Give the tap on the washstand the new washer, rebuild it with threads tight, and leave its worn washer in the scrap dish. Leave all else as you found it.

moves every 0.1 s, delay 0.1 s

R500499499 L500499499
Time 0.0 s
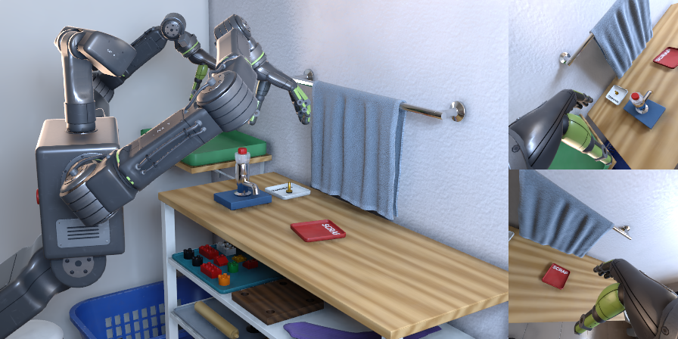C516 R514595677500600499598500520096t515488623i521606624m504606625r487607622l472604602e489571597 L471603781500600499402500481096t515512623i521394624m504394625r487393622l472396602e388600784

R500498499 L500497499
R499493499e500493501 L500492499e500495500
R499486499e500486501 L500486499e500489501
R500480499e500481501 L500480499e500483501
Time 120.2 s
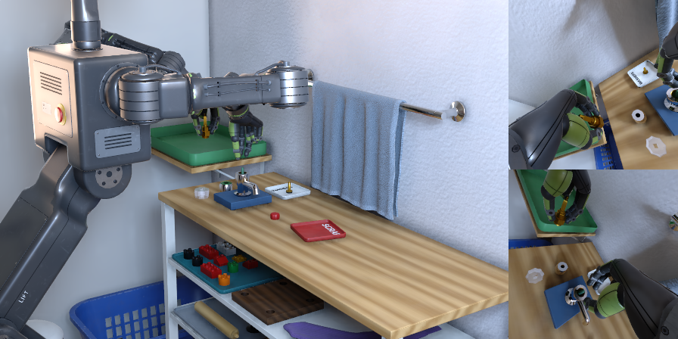C516 R491636757500600500537500593022t515529624i524565625m506565625r490541566l478539560e519576665 L465629792500600500425500434020t515471624i524436625m506436625r490457556l478458551e376564804

R502507504
R502509504
R502513503500500499500
R501516501
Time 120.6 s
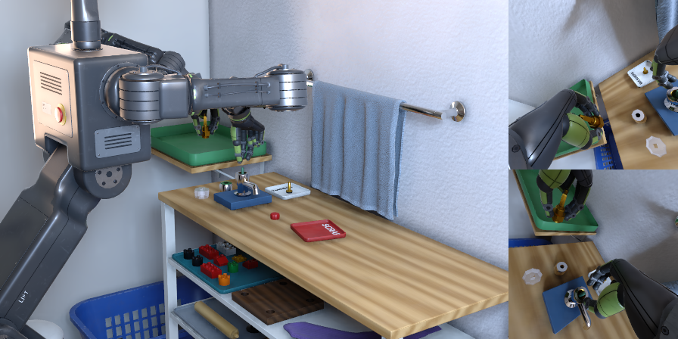C516 R492641759500600500537500593022t515529624i524565625m506565625r490541566l478539560e518579667 L465629793500600500425500434020t515471624i524436625m506436625r490457556l478458551e376564804

R500516499500500500500
R500513498
R499509498
R499506498
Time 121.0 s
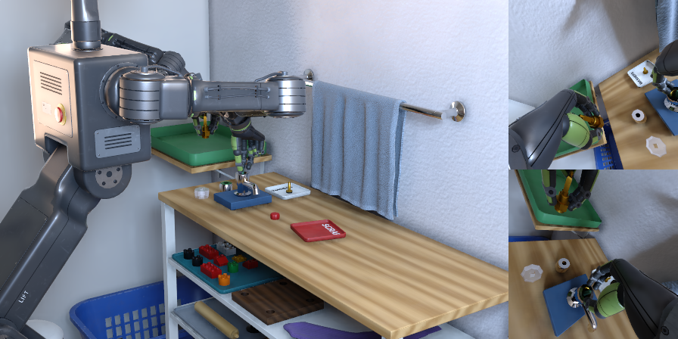C516 R492647759500600500537500593022t515529624i524565625m506565625r490541566l478539560e517582668 L465629792500600500425500434020t515471624i524436625m506436625r490457556l478458551e376564804

hold
hold
Rt500505500i500496500m500495500
hold
Ri500495500m500495500
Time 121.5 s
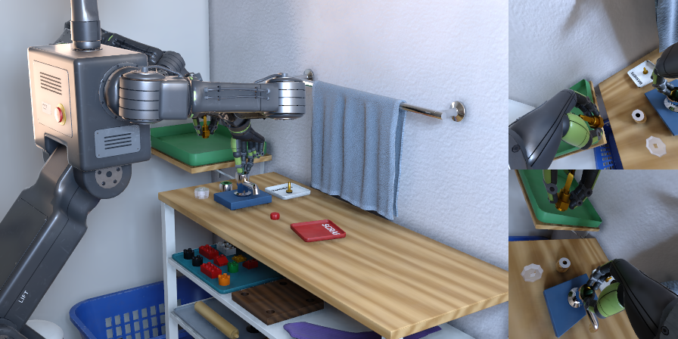C516 R492647759500600501537499593017t515531624i524564625m506563625r490541566l478539560e517583668 L465629792500600500425500434020t515471624i524436625m506436625r490457556l478458551e376564804

R500502498t500504500i500499500m500495500
Rt500504500i500501500m500495500
Rt500504500m500495500
Rt500505500m500495500
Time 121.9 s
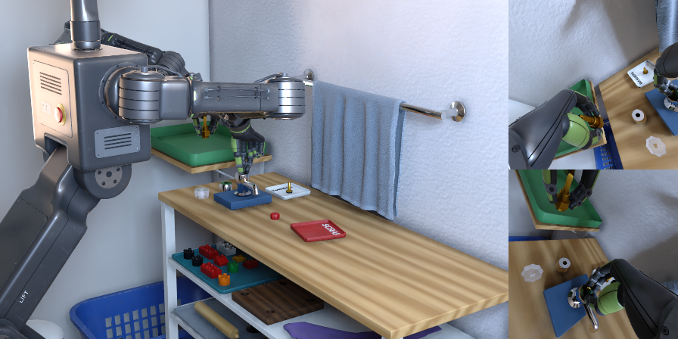C516 R492647759500600500537500593010t515534625i524562626m506556625r490541566l478539560e517583668 L465629792500600500425500434020t515471624i524436625m506436625r490457556l478458551e376564804

Rt500505500m500495500
Rt500506500
Rt500508499
R500501499t500507498i500497499m500498499l501500499
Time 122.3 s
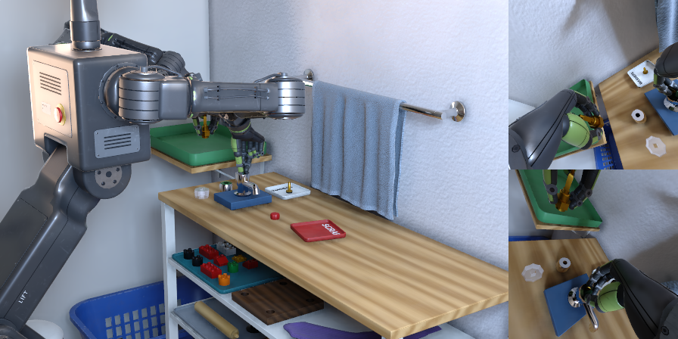C516 R492647759500600500537500593006t515536626i524563626m506551625r490541566l478539560e517582668 L465629792500600500425500434020t515471624i524436625m506436625r490457556l478458551e376564804

R500498499t501507497i499495499m500497499r500500498l501500497
R500491499r500500497
R500481498r500500497l500500497
R501476496t500503499r500500497
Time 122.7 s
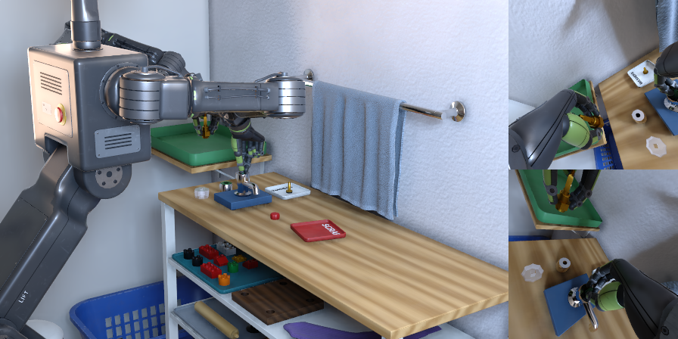C516 R492645759500600500537500593000t515541624i523560625m507549625r490541564l479539557e518580668 L465629793500600500425500434020t515471624i524436625m506436625r490457556l478458551e376564804

R506477488500503500500l500501498
R513481478500506500500r500501498
R520491466500509500500e510492470
R526501457500511500500e510496462 Lt502481494i498508498m499510497
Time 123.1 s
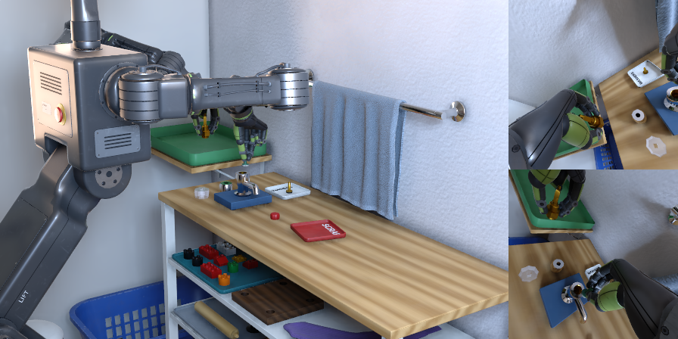C516 R496637753500600500542500591000t516541624i523560625m507549625r490541561l479540555e521576659 L465629793500600500425500434020t515471624i524436625m506436625r490457556l478458551e376564804

R528505453500513500500
R527506453500513500500
R527506454500512500500
R527506454499512500500
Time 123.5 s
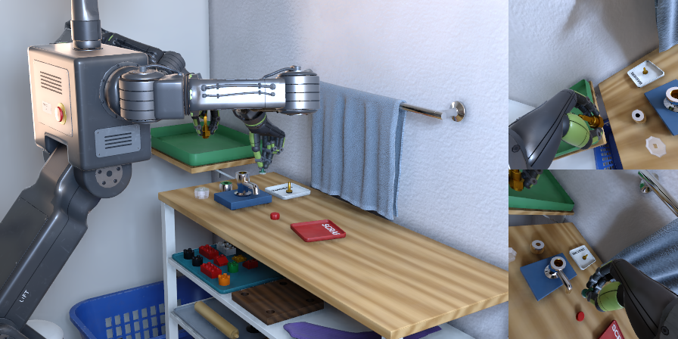C516 R509639733500600501559499581000t516541624i523560625m507549625r490541561l479540555e524576640 L465629792500600500425500434020t515471624i524435625m505436626r490457556l478458551e376564804

R528506454499513501500
R528506454500513500500
R527506454500512500500
R527506455500512500500
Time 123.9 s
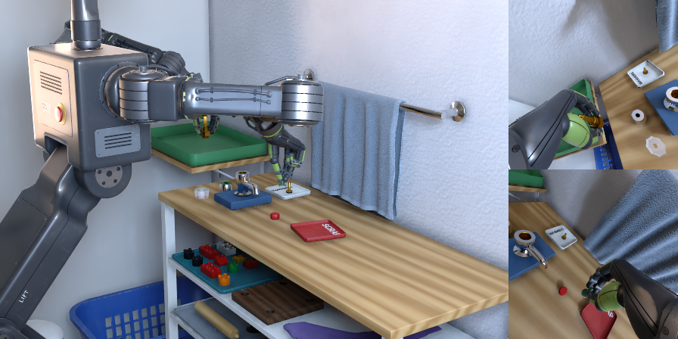C516 R522642714500600500573500568000t516541624i523560625m507549625r490541561l479540555e522578620 L465629792500600500425500434020t515471624i524435625m505436626r490457556l478458551e376564804

R526508460499511500500
R525512467499510500500 Lt500481494
R521518480500506500500e495504487
R515521492500503500500e499506499
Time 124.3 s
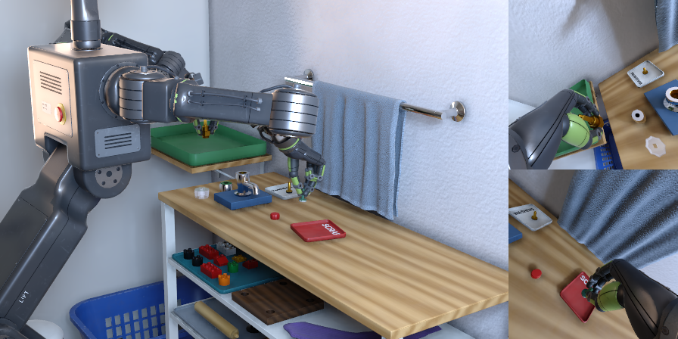C516 R533647698500600500583500556000t516541624i523560625m507549625r490541561l479540555e518579608 L465629792500600500425500434020t515471624i524435625m505436626r490457556l478458551e376564804

R510519500e502506506
R506514503
R503507502
hold
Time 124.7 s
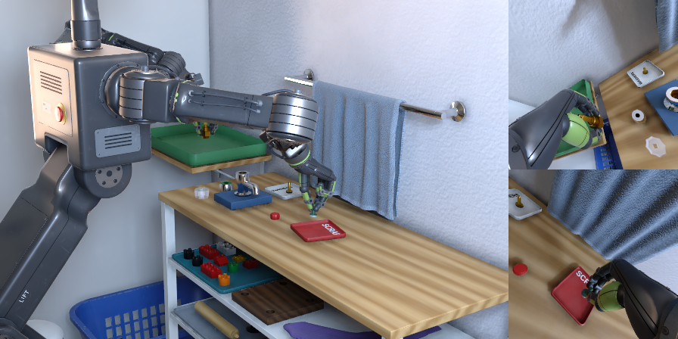C516 R538655698499600500584501555000t516541624i523560625m507549625r490541561l479540555e519582610 L465629792500600500425500434020t515471624i524435625m505436626r490457556l478458551e376564804

hold
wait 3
R499498500
R499498501
hold
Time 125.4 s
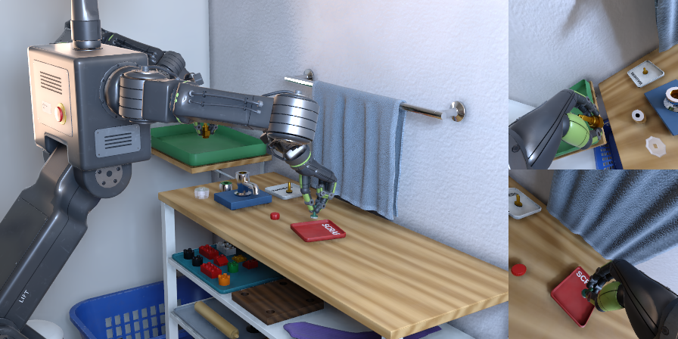C516 R538655698500600500584500555000t516541624i523560625m507549625r490541561l479540555e519582611 L465629792500600500425500434020t515471624i524435625m505436626r490457556l478458551e376564804

hold
hold
R500500501
R502502504
R503505505500501499500
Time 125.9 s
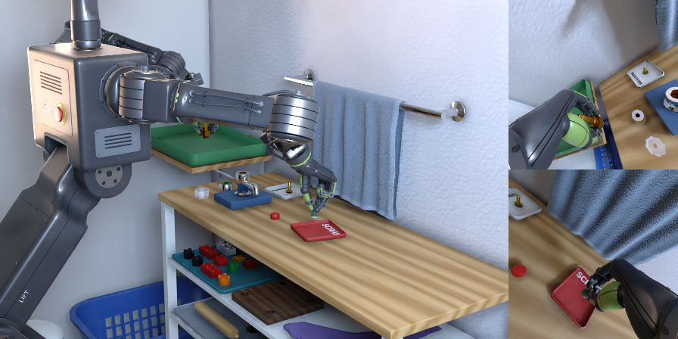C516 R538655699500600500584500555000t516541624i523560625m507549625r490541561l479540555e520582612 L465629792500600500425500434020t515471624i524435625m505436626r490457556l478458551e376564804

R502508504
R501512503
R500515500
R499514499
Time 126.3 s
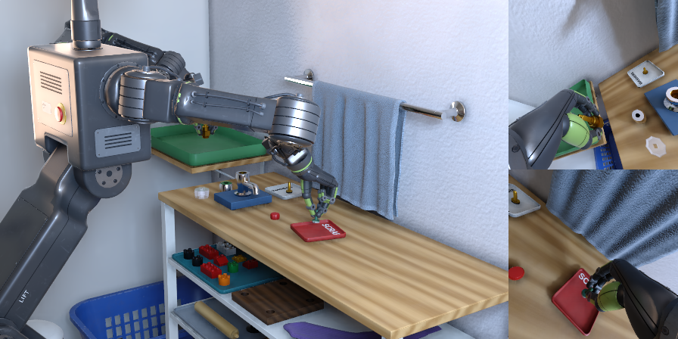C516 R539660701500600500584500554000t516541624i523560625m507549625r490541561l479540555e520585614 L465629792500600500425500434020t515471624i524435625m505436626r490457556l478458551e376564804

R499511499
R500507500
R499505499
R499502499
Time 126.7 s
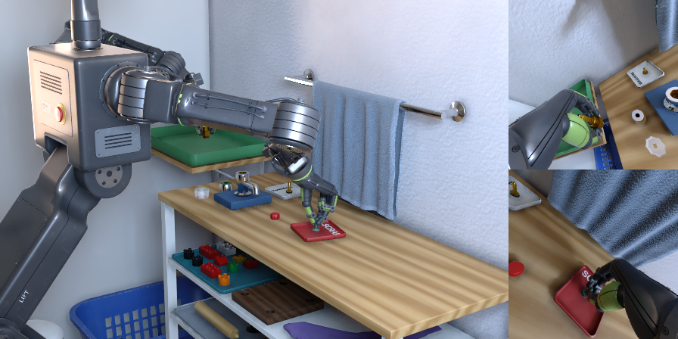C516 R539664701500600500584500554000t515541624i523560625m507549625r490541561l479540555e520587615 L465629792500600500425500434020t515471624i524435625m505436626r490457556l478458551e376564804

Ri500499500
hold
hold
Rt500502500
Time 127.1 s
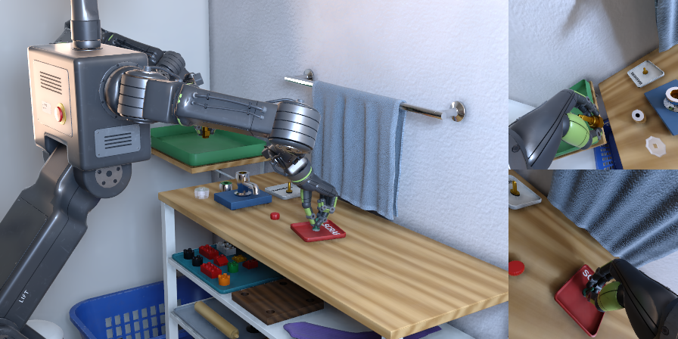C516 R539665701500600500584500554000t516541624i523560625m507549625r490541561l479540555e520587615 L465629792500600500425500434020t515471624i524435625m505436626r490457556l478458551e376564804

Rt499500500i500500499m500499500
Rt500498500i500502500m500502500
Rt500496500i500505500m500505500
Rt500489500i500511501m501517501r500500501l500500501
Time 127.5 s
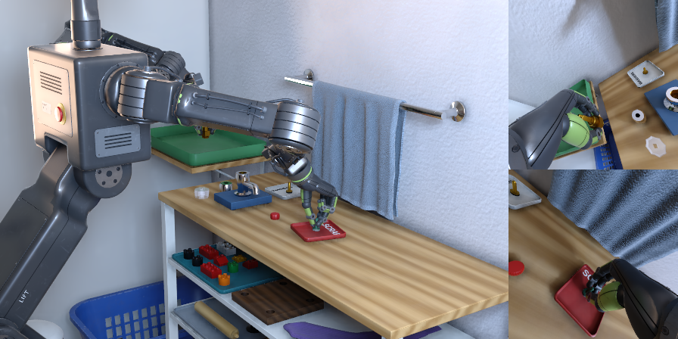C516 R539665701500600500584500554002t516539624i523562625m507551625r490541561l479540555e520587615 L465629792500600500425500434020t515471624i524435625m505436626r490457556l478458551e376564804

Rt500488500i500509500m500516500r500499503l500499502
Ri500502500m500512500l500499503 Lt501482494m500511495
Rt500495500r500499503
Rl500500502
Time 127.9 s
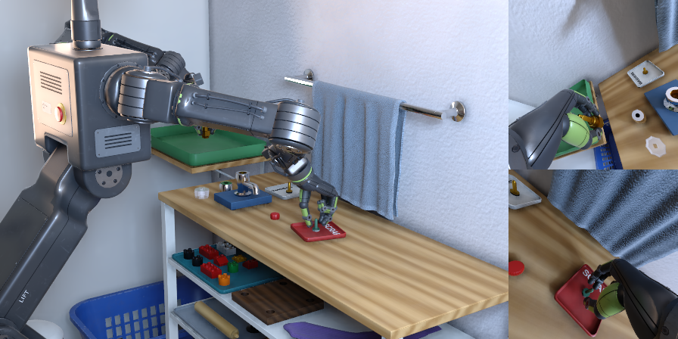C516 R539665701500600500584500554025t515528624i523568625m507567625r490540564l478539558e520587615 L465629792500600500425500434020t515471624i523435625m505436626r490457556l478458551e376564804

Rr500500502
hold
Rl501500501
R499495499
R499489500
R499481501
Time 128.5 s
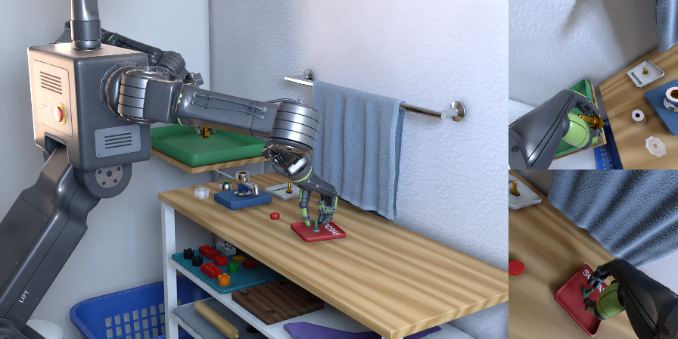C516 R539664701500600500584500554026t515527624i523567625m507567625r490540566l479539560e520586615 L465629792500600500425500434020t515471624i523435625m505436626r490457556l478458551e376564804

R498474502500499500500
R496475512500497500500
R490483527500495500500
R486491539500492500500e508498534
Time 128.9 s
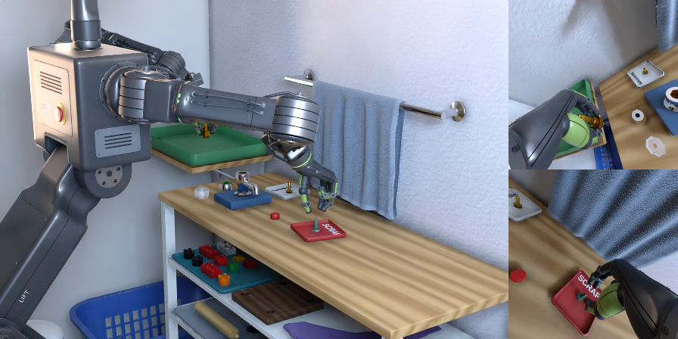C516 R538654704500600500582500557026t515527624i523567625m507567625r490540566l479539560e521583618 L465629792500600500425500434020t515471624i523435625m505436626r490457556l478458551e376564804

R483495546501491498500e508498539
R482497549502491497500
R481499549503490497500
R481497548504490496500
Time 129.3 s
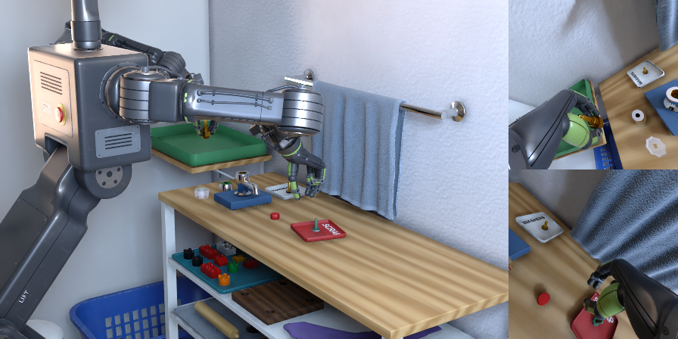C516 R530653725503600502574497567026t515527624i523567625m507567625r490540566l479539560e524583636 L465629792500600500425500434020t515471624i523435625m505436626r490457556l478458551e376564804

R481498548505490496500
R482498548505491496500
R482499548505491496500
R482499546505491496500
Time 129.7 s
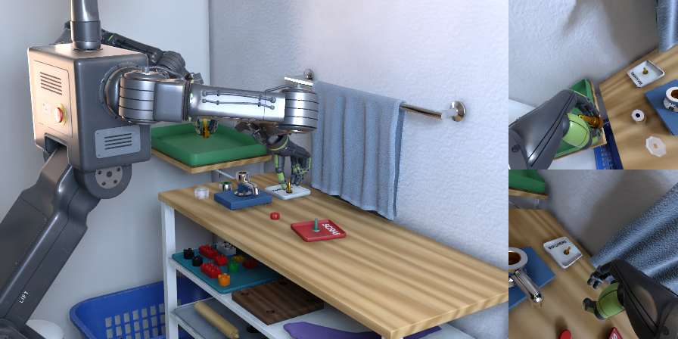C516 R522652746508599509563488576026t515527624i523567625m507567625r490540566l479539560e522586653 L465629792500600500425500434020t515471624i523435625m505436626r490457556l478458551e376564804

R484498543504491497500
R486497537504492497500
R488498531504493498500
R491502522503495499500
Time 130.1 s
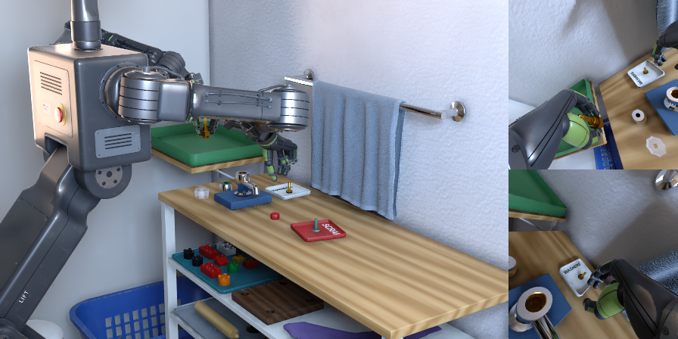C516 R515652765511598515552481583026t515527624i523567625m507567625r490540566l479539560e517589666 L465629793500600500425500434020t515471624i523435625m505436626r490457556l478458551e376564804

R495507513
R498508505501499499500
hold
R500500498
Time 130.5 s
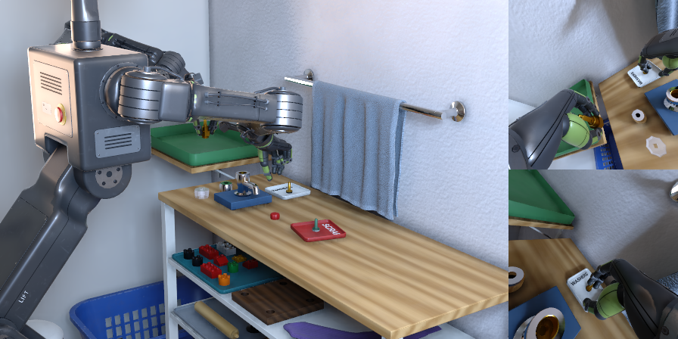C516 R513655771511598518549479585026t515527624i523567625m507567625r490540566l479539560e516591669 L465629793500600500425500434020t515471624i523435625m505436626r490457556l478458551e376564804

hold
hold
hold
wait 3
R503499500
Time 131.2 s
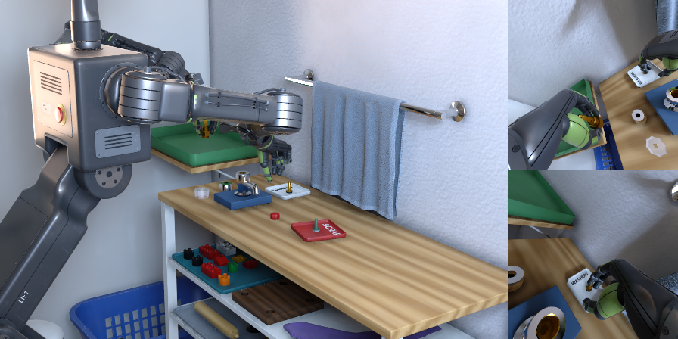C516 R513655770511598518549479585026t515527624i523567625m507567625r490540566l479539560e516591669 L465629793500600500425500434020t515471624i523435625m505436626r490457556l478458551e376564804

R507499503
R509500506
R511501507
R514501508
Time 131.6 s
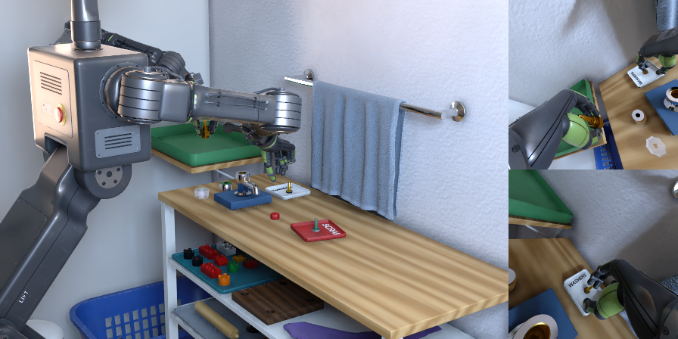C516 R517655773511598518549479585026t515527624i523567625m507567625r490540566l479539560e515591671 L465629793500600500425500434020t515471624i523435625m505436626r490457556l478458551e376564804

R516501509
R516502510501500500500
R515504510
R510509506
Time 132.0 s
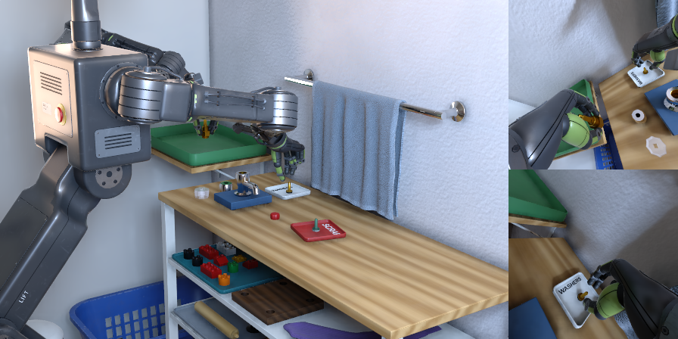C516 R524657778511598518549479585026t515527624i523567625m507567625r490540566l479539560e513591675 L465629793500600500425500434020t515471624i523435625m505436626r490457556l478458551e376564804

R505512502
R502512500500500500500
R501510499
R499508498
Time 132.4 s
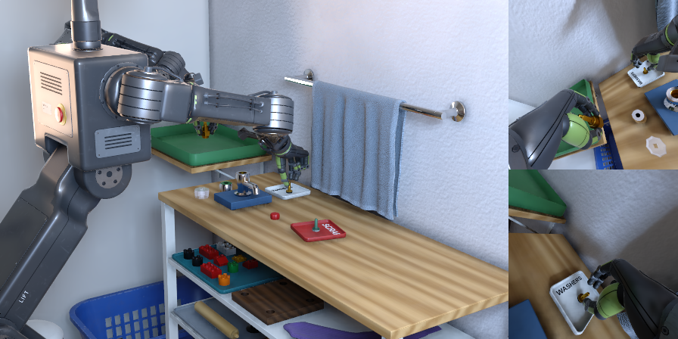C516 R526663779510598518549479585026t515527624i523567625m507567625r490540566l479539560e511595676 L465629792500600500425500434020t515471624i523435625m505436626r490457556l478458551e376564804

R499505499 Lt500482494
hold
R500499499
R500499498
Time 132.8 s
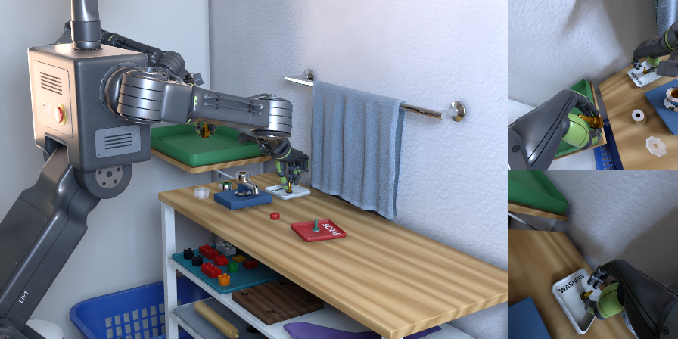C516 R526664779510598518549479585026t515527624i523567625m507567625r490540566l479539560e510596677 L465629793500600500425500434020t514471624i523435625m505436626r490457556l478458551e376564804

hold
Rt500503500i500496500m499495500
hold
Rt500503500i500495500m500495500
Rt500503500i500495500m500495500
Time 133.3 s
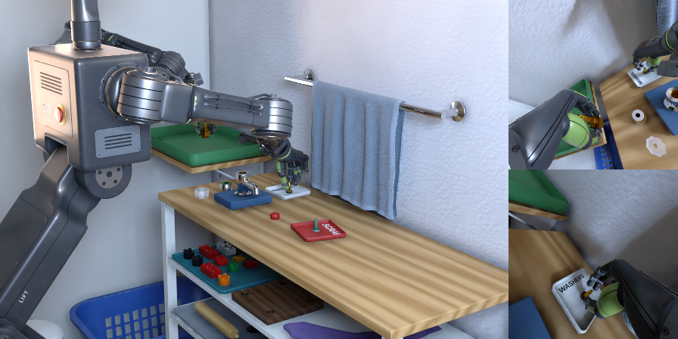C516 R526664779510598518549479585018t515530624i523563625m506563625r490540566l479539560e510596677 L465629793500600500425500434020t514471624i523435625m505436626r490457556l478458551e376564804

Ri500495500m500495500
Rt499503500i500495500m500495500
Rt499503500i500495500m500495500
Rt500503500i500495500m500495500
